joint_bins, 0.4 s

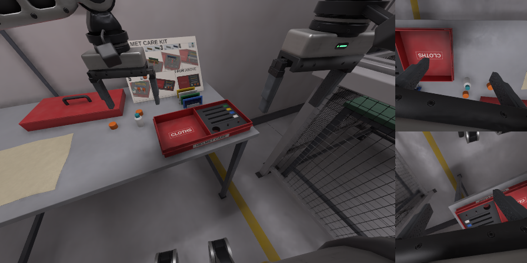R joints -13 130 36 121 -48 85 -134, 320 -246 260, 0 0 -100, 0 100 0, 110. L joints 111 28 -94 90 109 -97 62, 454 103 218, 0 0 -100, 0 100 0, 110. Torso joints 397. Base. Head -10 45. Camera 120 -14 412, 70 -12 -71, -17 -99 0

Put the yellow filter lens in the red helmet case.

128 128 128 128 128 128 129 255 128 129 128 129 128 128 128 255 128 124 128 135 128 128
